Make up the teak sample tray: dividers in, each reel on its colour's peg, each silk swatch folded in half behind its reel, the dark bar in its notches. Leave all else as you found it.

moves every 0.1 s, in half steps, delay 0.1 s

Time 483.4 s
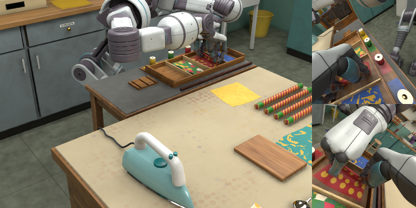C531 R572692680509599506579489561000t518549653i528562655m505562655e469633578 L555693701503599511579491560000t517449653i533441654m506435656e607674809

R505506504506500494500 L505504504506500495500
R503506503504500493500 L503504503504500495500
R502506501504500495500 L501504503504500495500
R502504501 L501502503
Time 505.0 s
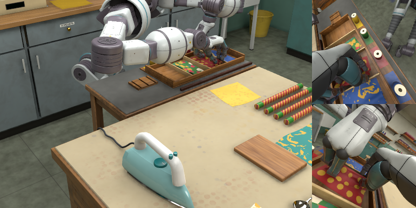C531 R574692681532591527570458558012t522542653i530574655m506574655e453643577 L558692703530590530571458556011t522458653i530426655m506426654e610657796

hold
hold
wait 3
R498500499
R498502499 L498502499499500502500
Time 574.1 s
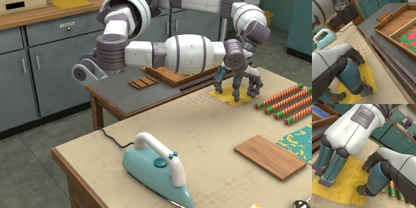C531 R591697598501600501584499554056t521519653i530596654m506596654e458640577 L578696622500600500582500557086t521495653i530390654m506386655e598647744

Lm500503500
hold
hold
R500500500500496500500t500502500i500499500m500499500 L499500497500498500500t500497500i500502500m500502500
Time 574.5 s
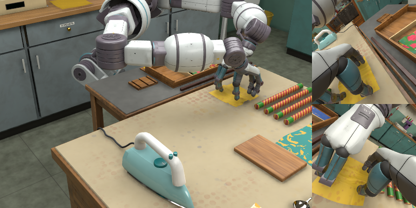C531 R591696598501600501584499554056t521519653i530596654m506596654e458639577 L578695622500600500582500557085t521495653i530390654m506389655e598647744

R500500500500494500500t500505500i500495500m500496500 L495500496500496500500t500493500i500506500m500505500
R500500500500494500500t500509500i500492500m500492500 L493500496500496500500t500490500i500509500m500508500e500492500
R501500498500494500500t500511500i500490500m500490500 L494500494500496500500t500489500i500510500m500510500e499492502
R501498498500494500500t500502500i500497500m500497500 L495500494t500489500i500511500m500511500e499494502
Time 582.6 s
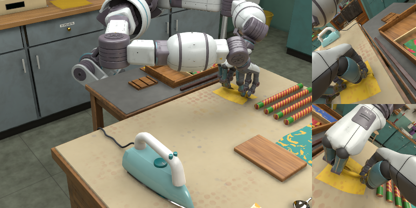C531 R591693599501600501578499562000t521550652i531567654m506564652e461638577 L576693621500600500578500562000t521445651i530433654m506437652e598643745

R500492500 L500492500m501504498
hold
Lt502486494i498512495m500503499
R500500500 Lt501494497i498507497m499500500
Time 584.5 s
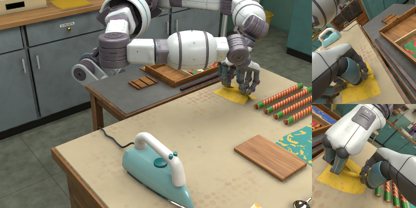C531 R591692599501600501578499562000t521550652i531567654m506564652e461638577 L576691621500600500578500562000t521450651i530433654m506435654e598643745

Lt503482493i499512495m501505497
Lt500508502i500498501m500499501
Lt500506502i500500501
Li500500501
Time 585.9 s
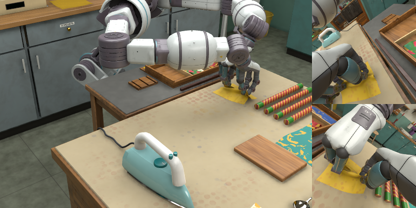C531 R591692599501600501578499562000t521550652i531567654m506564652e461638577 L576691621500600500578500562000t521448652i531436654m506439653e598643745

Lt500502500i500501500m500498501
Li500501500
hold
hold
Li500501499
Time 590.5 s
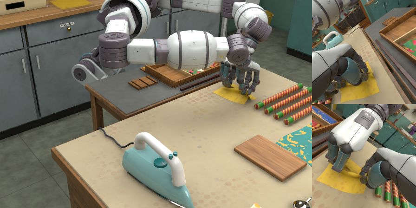C531 R591692599501600501578499562000t521550652i531567654m506564652e461638577 L578693622492599493578510562015t521461653i530424656m506425654e600650749

L500514500t501510500m500488500
L500512500
L502510501
L502508501
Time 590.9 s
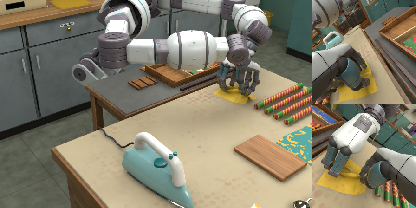C531 R591692599501600501578499562000t521550652i531567654m506564652e461638577 L578695621492599493578511562036t521470653i530414655m506414654e600652749

L500508500
hold
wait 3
L503504503
L508504507t500499500
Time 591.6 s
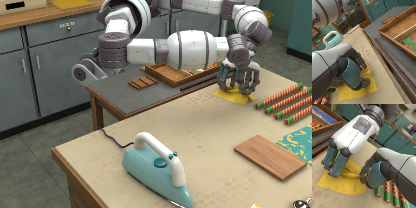C531 R591692599501600501578499562000t521550652i531567654m506564652e461638577 L578696622492599493578510562036t521471653i530414655m506414654e600652749

L512502510
L512502510
L512502508t500503500e503494509
L512502508
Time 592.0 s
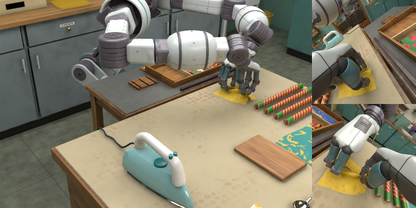C531 R591692599501600501578499562000t521550652i531567654m506564652e461638577 L580696623492599493578510562034t521468653i530414655m506414654e601652751

L512502508t500504501
L510502507t500503501
L507496504503500499500
L502490501503500497500
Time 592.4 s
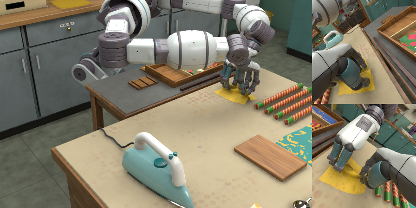C531 R591692599501600501578499562000t521550652i531567654m506564652e461638577 L582696625492599493578510562035t521469653i530414655m506413654e601651752

L494490494504500495500
L486494491504500493500t500499500
L485496489506500494500
L485494489506500494500
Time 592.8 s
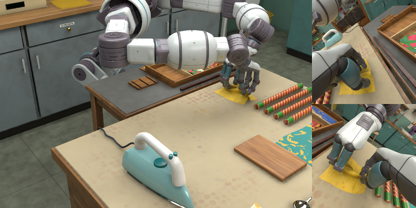C531 R591692599501600501578499562000t521550652i531567654m506564652e461638577 L580695624496600496578505562037t521471654i530414655m506414654e600648749

L487498489504500493500
L488502492504500495500
hold
hold
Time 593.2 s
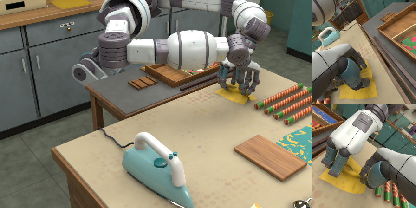C531 R591692599501600501578499562000t521550652i531567654m506564652e461638577 L578694622500600500578500562036t521471654i530414655m506414654e599646746

hold
hold
hold
hold
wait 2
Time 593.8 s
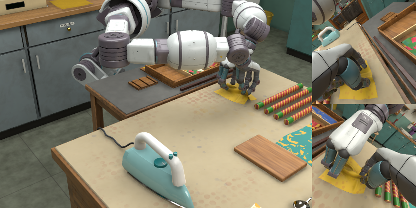C531 R591692599501600501578499562000t521550652i531567654m506564652e461638577 L578694622500600500578500562036t521471654i530414655m506414654e599646747

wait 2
L502504501
L502510501
L501512503
L501510503
L501508503
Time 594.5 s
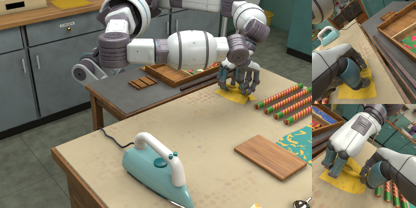C531 R591692599501600501578499562000t521550652i531567654m506564652e461638577 L579696622500600500578500562036t521471654i530414655m506414654e599647747

L500508500
hold
hold
hold
hold
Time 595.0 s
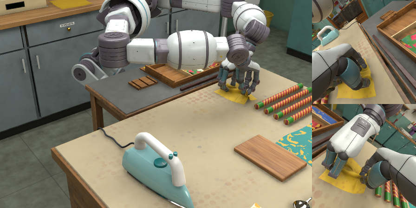C531 R591692599501600501578499562000t521550652i531567654m506564652e461638577 L579697623500600500578500562037t521471654i530414655m506414654e599647747

L502504501t500498499i499501500m500501500e501496503
L505504504t500494500i499505500m500504500
L507504504t500491500i500508500m500507500
L507504504t500490500i500511500m500510500
Lt500495500i500506500m500505500
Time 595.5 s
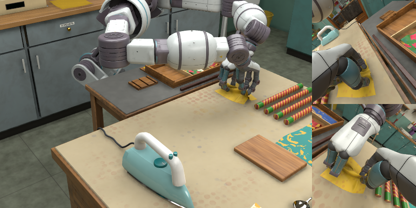C531 R591692599501600501578499562000t521550652i531567654m506564652e461638577 L580697623500600500578500562026t522465654i530420655m506419654e599646748

Lt500494500i500504500m500505500
Lt501491498i500506498m500502499
Lt501482495i500511496m500505498
Lt502481494i500513496m500506498
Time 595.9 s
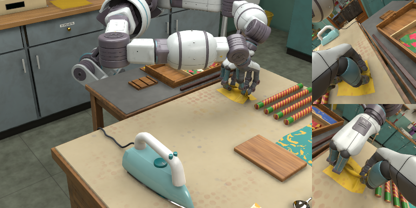C531 R591692599501600501578499562000t521550652i531567654m506564652e461638577 L580697624500600500578500562011t522458653i530428654m506425654e599647748

Lt501490497i500506499m500504499
Lt500496499i500503500
Lt500498500i499502500m500500501
Lt500499500i500501500
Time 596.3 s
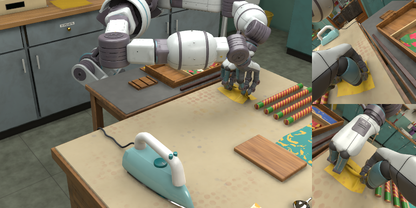C531 R591692599501600501578499562000t521550652i531567654m506564652e461638577 L580697623500600500578500562001t522452652i530432653m506429654e599647748

Lt500501500
L500502500t500502500i500500501
Lt500502501m500499501
Lt500502501i500499501
Lt500502501i500498500
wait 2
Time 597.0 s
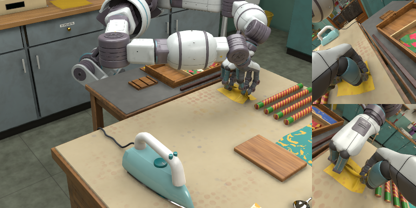C531 R591692599501600501578499562000t521550652i531567654m506564652e461638577 L580697623500600500578500562003t522453652i530432654m506428654e599647748

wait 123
Lt500499500i500501500m500501500
Lt501493498i500505499m500503499
Lt502485495i500510497m500506498
Lt502480493i499513495m500507497
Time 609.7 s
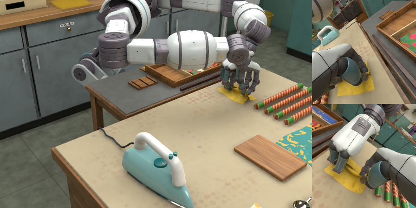C531 R591692599501600501578499562000t521550652i531567654m506564652e461638577 L580697623500600500578500562000t522452652i530433654m506430654e599647748

Li499513495
Lt502481493
Lt503481492i500514494m501503499
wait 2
Lt503481493
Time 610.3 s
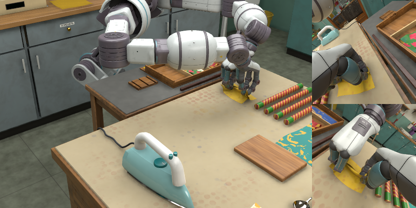C531 R591692599501600501578499562000t521550652i531567654m506564652e461638577 L580697623500600500578500562000t521450652i530432654m507435652e599647748

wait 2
L500502500
L500500500
L500496500
L500492500
L498490499
L498488499
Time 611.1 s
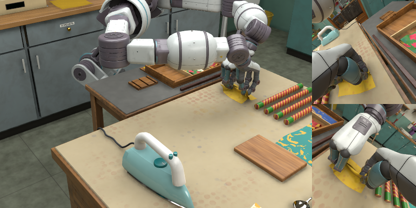C531 R591692599501600501578499562000t521550652i531567654m506564652e461638577 L580696623500600500578500562000t521450652i530432654m507435652e599646748

L496486499
L497484497
L495484496
L495484494
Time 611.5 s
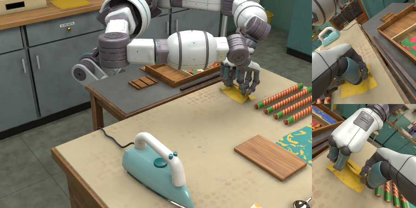C531 R591692599501600501578499562000t521550652i531567654m506564652e461638577 L579693623500600500578500562000t522450652i530432654m507435652e599645747

L495486496
L495490496
L497494497
L499496497
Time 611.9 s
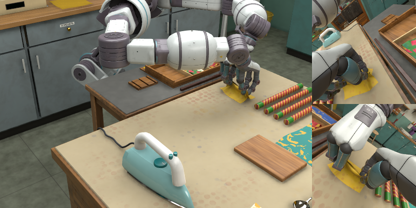C531 R591692599501600501578499562000t521550652i531567654m506564652e461638577 L578690622500600500578500562000t522450652i530432654m507435652e599644746

hold
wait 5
R500498500 L500498500
R500494500500502500500 L497494501500502500500e500490500
R501486503 L497488501
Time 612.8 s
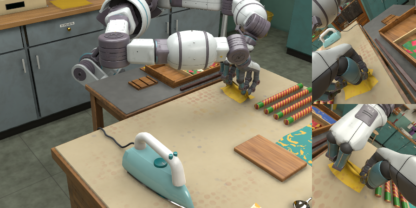C531 R591692599501600501578499562000t521550652i531567654m506564652e461638577 L578690622500600500578500562000t522450652i530432654m507435652e599643746

R501480504500504500500 L496484501500504500500
R501474504500504500500 L496478501499504502500
R498472506500504500500 L493474502499504502500
R497468510 L492470504
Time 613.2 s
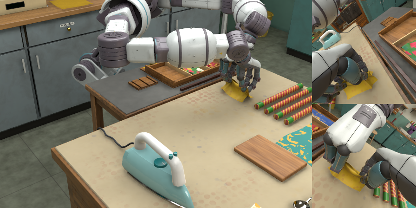C531 R591687599501600501580499560000t521550652i531567654m506564652e460637577 L577686622499600500580501560000t522450652i530432654m507435652e598641746

R494464513 L489466507500502500500
R489458515 L486462512e502474507
R486458519 L482460517502498501500e504470514
R482460524500498500500 L478460523e506468521
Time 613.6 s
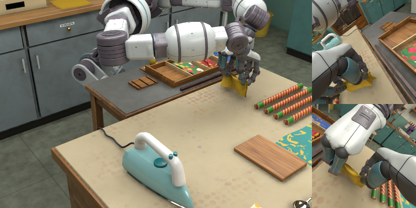C531 R589680602501600501580499559000t521550652i531567654m506564652e459636577 L574679624499600500580501559000t522450652i530432654m507435652e599637748

R476464530500496500500 L474466530501498503500e508464528
R467474540 L467474538501498503500e511466533
R458482548 L460482546504498501500e513476540
R452490554503500499500 L452488554e515482547
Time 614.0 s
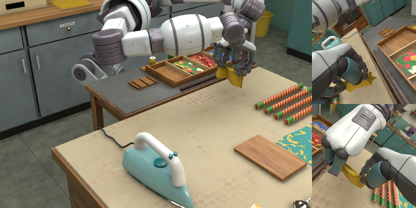C531 R584673609501600501579499561000t521550652i531567654m506564652e454636577 L568673631498600501579501561000t522450652i530432654m507435652e601630755

R449492557 L450490560504500501500
R445496560 L447496563504500501500
R447496561503500499500 L447496561504500501500e512488543
R447498561 L447496561e510484543
